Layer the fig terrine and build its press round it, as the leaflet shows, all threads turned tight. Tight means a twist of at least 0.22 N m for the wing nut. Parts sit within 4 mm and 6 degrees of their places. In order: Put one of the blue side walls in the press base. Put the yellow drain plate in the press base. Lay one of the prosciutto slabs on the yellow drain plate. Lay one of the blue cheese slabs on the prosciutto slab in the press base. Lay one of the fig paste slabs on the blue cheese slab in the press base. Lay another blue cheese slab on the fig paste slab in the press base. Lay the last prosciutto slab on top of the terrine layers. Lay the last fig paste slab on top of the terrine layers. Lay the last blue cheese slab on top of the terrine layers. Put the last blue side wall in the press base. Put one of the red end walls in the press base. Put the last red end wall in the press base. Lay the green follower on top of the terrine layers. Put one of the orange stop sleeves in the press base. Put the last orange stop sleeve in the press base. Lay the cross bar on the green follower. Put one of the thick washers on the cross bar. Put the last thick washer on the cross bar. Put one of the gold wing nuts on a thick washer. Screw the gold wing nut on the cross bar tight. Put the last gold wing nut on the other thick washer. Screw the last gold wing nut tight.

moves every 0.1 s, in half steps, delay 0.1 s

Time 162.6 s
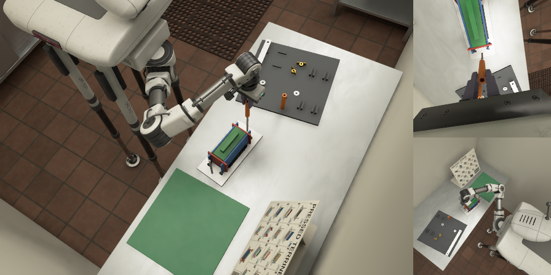C563 R516797429499600500423499564016e439766392

R500512500e494500499
R500512500
R500510500
R500512500
R500512500
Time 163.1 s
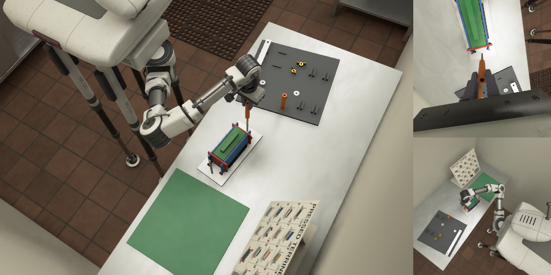C563 R516800429499600500423499564016e439767391

R500510500
R500506500
hold
R498502501
hold
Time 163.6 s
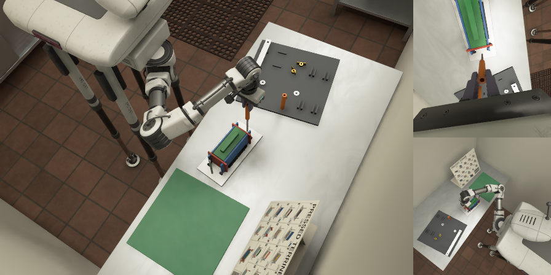C563 R516802429499600500423499564016e438768391

R500502500
R502502499
hold
R500502500
hold
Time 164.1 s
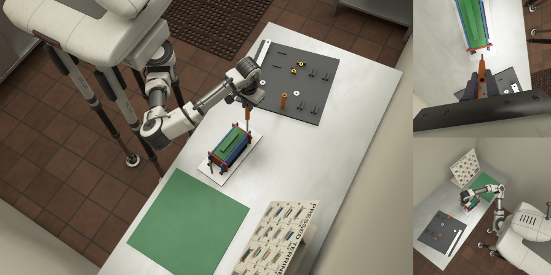C563 R516802429499600500423499564016e438768391

R500502500
R500502500
hold
hold
hold
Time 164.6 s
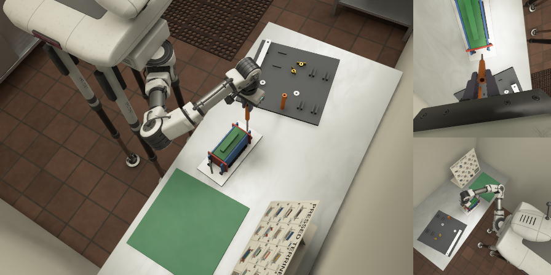C563 R516803429499600500423499564016e438769391

R500516500e488488503
R500536500e480482505
R500556500e484498501
R500568500502500499500e491520494
R500576500
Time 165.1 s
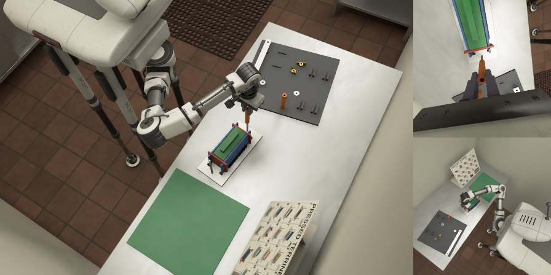C563 R516814429499600500423499564016e436768391

R501576502
R501564502
R500548500
R500532500
R500522500e500504500
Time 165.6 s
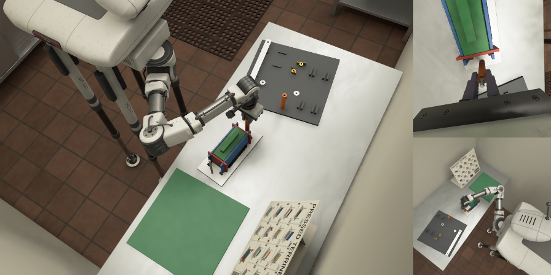C563 R516829429500600501423499564016e436776389

hold
hold
hold
R500500500500500500511
hold
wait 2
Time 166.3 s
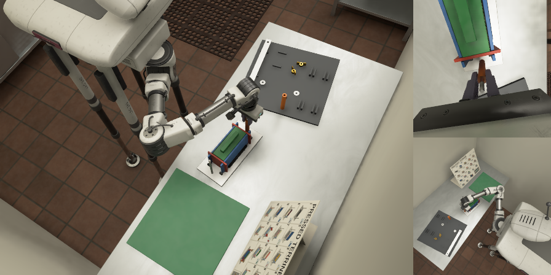C563 R516830429500600501423499564027e435776389

hold
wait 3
R500482500
R500458500
R500434500
R505422504500500500503e506460510
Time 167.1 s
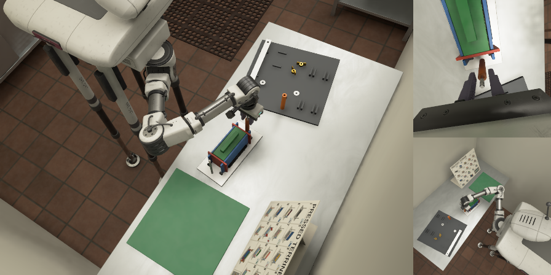C563 R516826429500600501423499564027e435775389

R529432520e534456514
R555454539
R575482550
R583502555
R586516555499500498500e598490529
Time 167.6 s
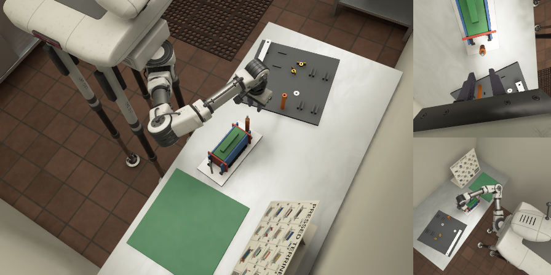C563 R528812437499600501423499564030e453766394

R584522556
R580522554
R573522549
R562520539e563506530
R548520532e549504526
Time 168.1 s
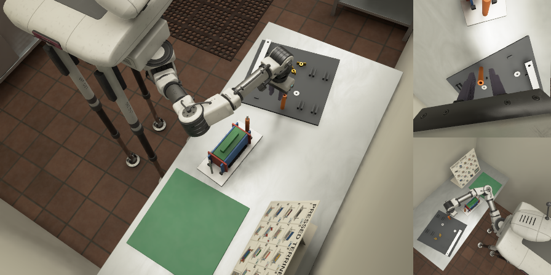C563 R548817451499600500423499564030e475767402

R531516521
R519512512
R510508505
hold
R500500500
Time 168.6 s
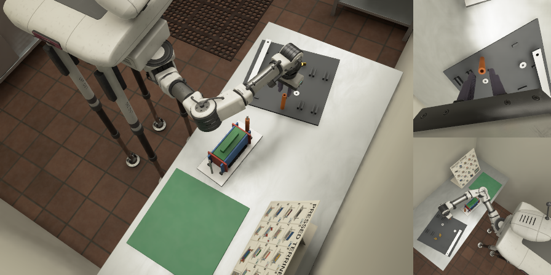C563 R555821455500600500423500564030e480768405

hold
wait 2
R500512500
R498524501
R501532502
R500534500
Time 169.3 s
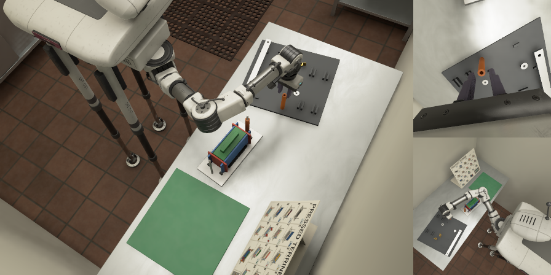C563 R555825455500600500423500564030e480770404

R500534500e501510497
R500530500
R500516500
R500506500
hold
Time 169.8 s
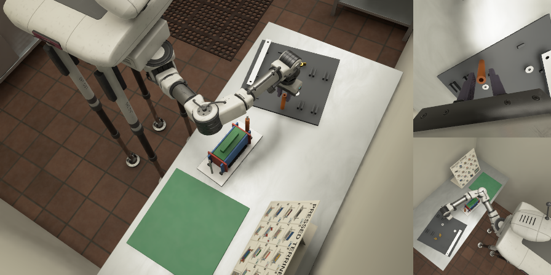C563 R555831455500600500423500564030e481772404

R500500500500500500480
hold
hold
hold
hold
hold
R500500500500500500494
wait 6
R500476500
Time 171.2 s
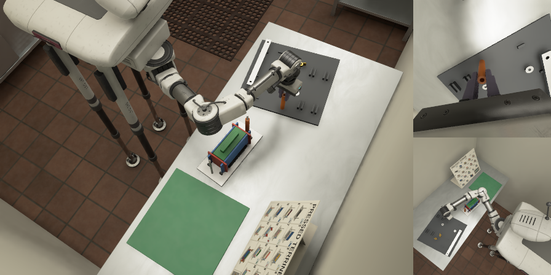C563 R555831455500600500423500564016e481772404

R499450498
R488424488e481464500
R474414476e465460493
R456416459e446460484
R441428447e431470476
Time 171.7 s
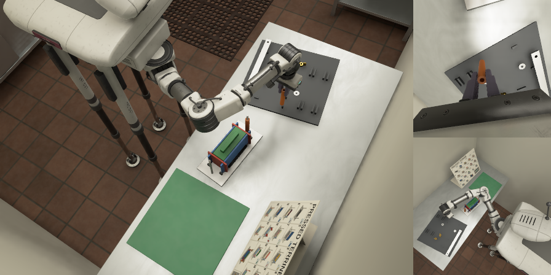C563 R552817453500600500423500564016e477766404

R431442437e418480470
R426458433e413490469
R421472429e408498469
R419482425e405506472
R418486424e404510477
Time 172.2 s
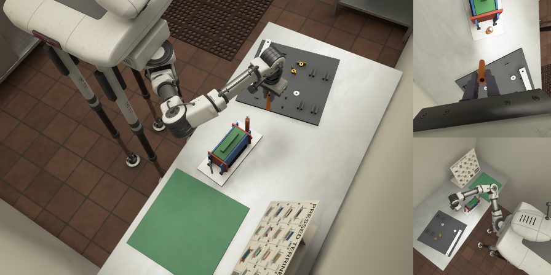C563 R532802435501600500423500564016e450762395

R418484424e405512483
R419484425e406514488
R419484425e409516493
R419486425e403498506
R418486424499500503500e400486517
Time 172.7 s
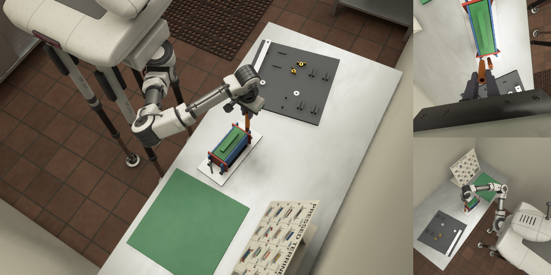C563 R513799417501600501423500564016e430765392

R419484425e410494518
R419484425e416506516
R423486428e416490528
R425488431e425488530
R437490443e443500521
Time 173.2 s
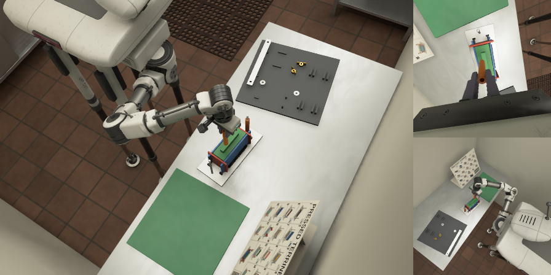C563 R492795398500600501423500564016e406764397

R450496453e459510513
R466502467e472502512
R477506479e480494513
R489504490
hold
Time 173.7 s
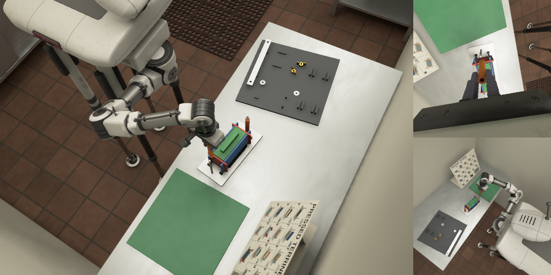C563 R479794387500600500423500564016e395764401

hold
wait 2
R499500498
R497502495
R496504493
R498504492
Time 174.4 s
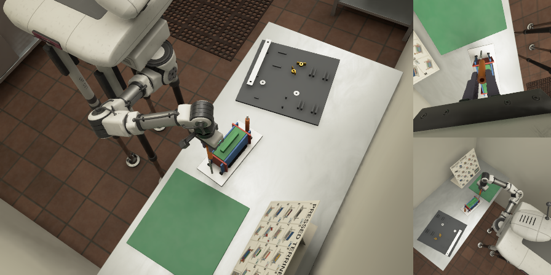C563 R478795386500600500423500564016e394764401

R496504490
R495504491
R496506493
R499508498
R500510500
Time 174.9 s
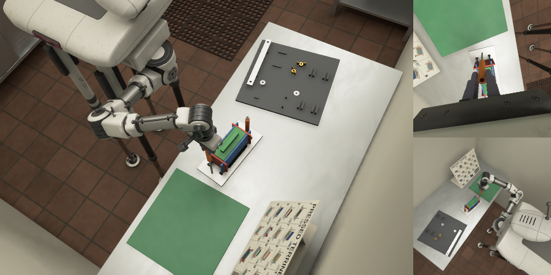C563 R477796384500600500423500564016e394765401

R500512500
R500512500
R500512500
R500512500
R500512500
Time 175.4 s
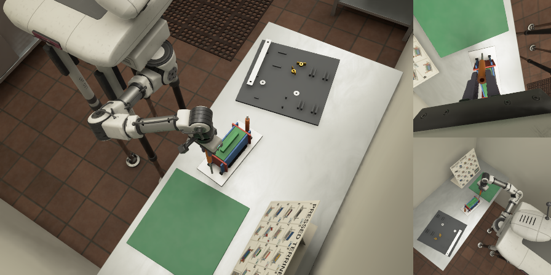C563 R478799384500600500423500564016e393767401

R500512500e498500501
R500512500
R500508500
R500506500
hold
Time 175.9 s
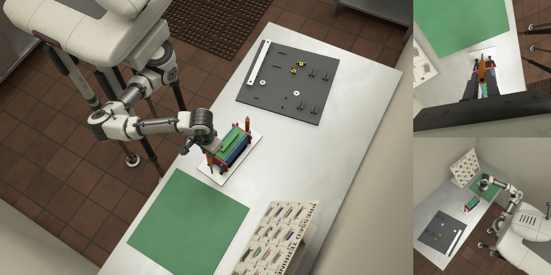C563 R478802384500600500423500564016e393768401

R500502500
R500504500
hold
R500500500
R501502502
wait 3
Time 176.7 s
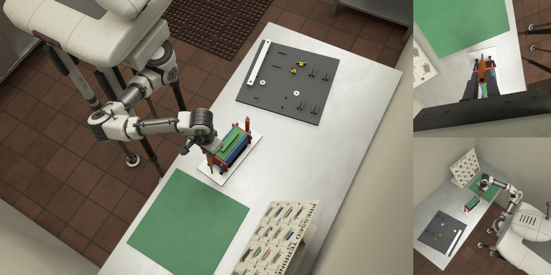C563 R478802384500600500423500564016e393768401

hold
hold
R502500499
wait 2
R501500502
hold
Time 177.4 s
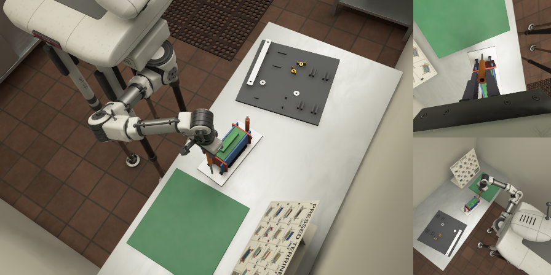C563 R478802384500600500423500564016e393768401

R500502500
hold
R502502499
hold
R501502502
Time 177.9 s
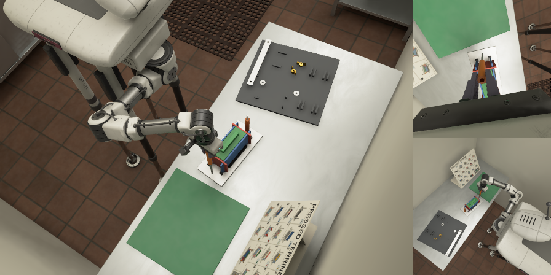C563 R478803384500600500423500564016e393768400

hold
R502502499
hold
hold
R500502500
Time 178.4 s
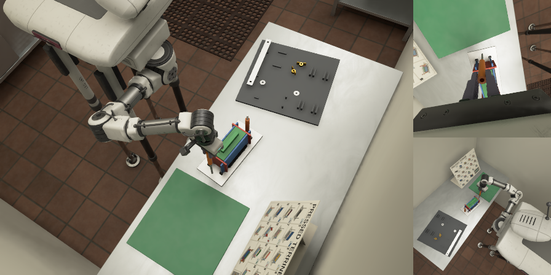C563 R478803384500600500423500564016e393768400

hold
hold
hold
R500516500
R500536500e491498505
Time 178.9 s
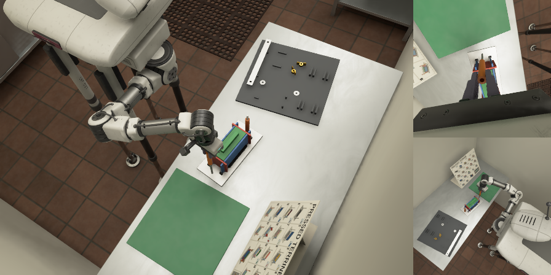C563 R478804384500600500423500564016e393769400

R500558500e487490510
R500570500e489504505
R501576502e492528495
R503574501502500499500e496532493
R501564502
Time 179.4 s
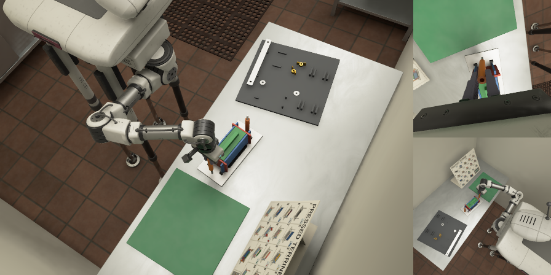C563 R478820384500600500423500564016e390771401

R503550501
R503534501
R503522501
R504512502
hold
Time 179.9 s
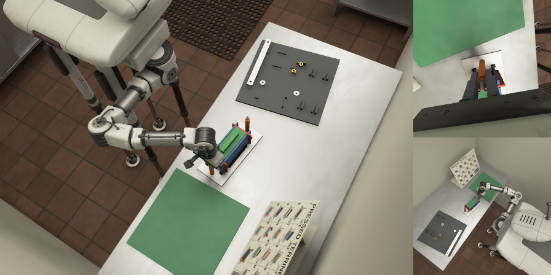C563 R478830384500600501423500564016e389777400

hold
R500500500
hold
hold
hold
R500500500
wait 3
R500500500500500500511
hold
hold
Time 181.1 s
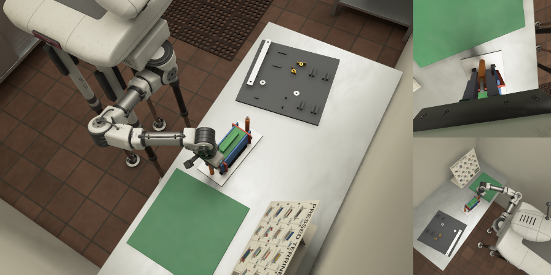C563 R478830384500600501423500564016e389777400

hold
hold
hold
hold
hold
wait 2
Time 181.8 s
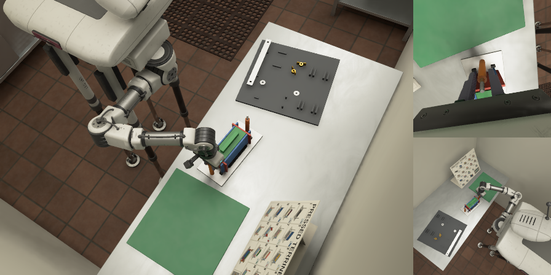C563 R478830384500600501423500564027e389777400

hold
R501482502
R503460501
R503436501
R504424507500500500510e511458507
R515430536501498502500e515456505
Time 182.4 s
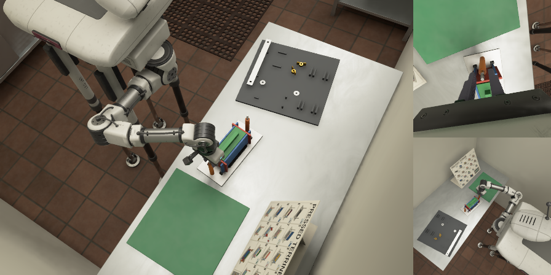C563 R478818385500600501423500564027e390771401

R527450568498494501500e523464500
R538478589498492501500e529472494
R542500599500492500500e536480490
R544514602502494499500e544482487
R543520600502494499500e550484486
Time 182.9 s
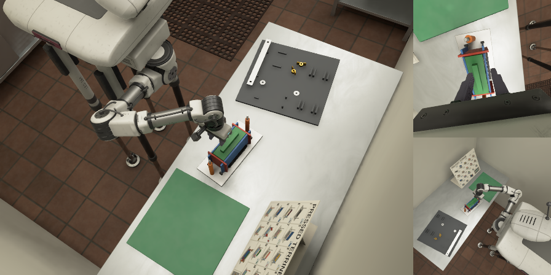C563 R487812404500600500420500560037e396765400

R543520600500494500500e559482485
R543520600500494500500e574502476
R543520600502494499500e583516470
R542520599502492499500e590506478
R543520600502492499500e602508482
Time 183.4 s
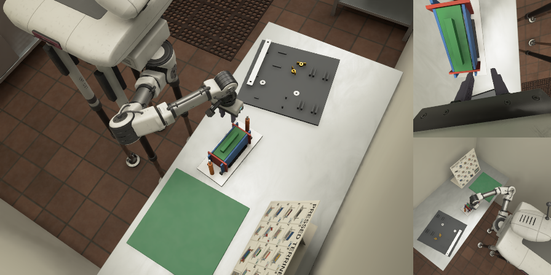C563 R499818433500600500416500555037e418763394

R543520600500494500500e613514485
R545520599502494499500e616506497
R543520600502494499500e620508504
R543518600502494499500e627518511
R543520600500492500500
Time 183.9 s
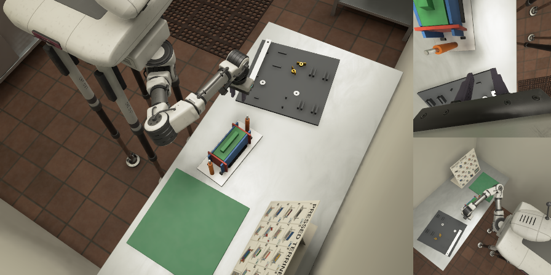C563 R509823457500600500414500551037e443765392

R543520600500492500500
R544518602501494497500
R544518602501494497500e614510552
R543518600502494499500e614528556
R543520596502492499500
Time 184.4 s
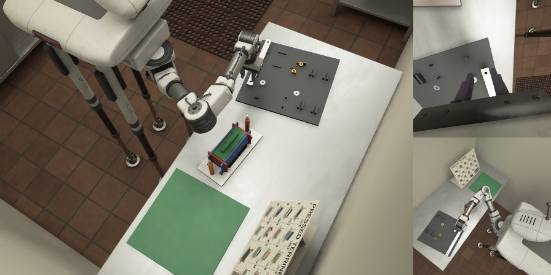C563 R521828483500600499411500545037e475766402

R539518591502492499500
R531518577
R526518561500498500500
R518516541500498500500e534500536
R511512526
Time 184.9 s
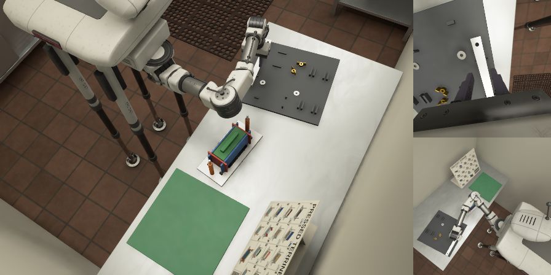C563 R530833503499600500409500541037e497770418

R505506511
R502502503
hold
hold
R504508510
R510518520
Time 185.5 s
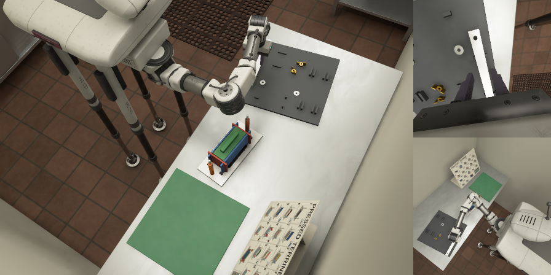C563 R531834505500600500409500541037e499770421

R514528531
R516532537
R516534542
R516532537
R509530523e515508521
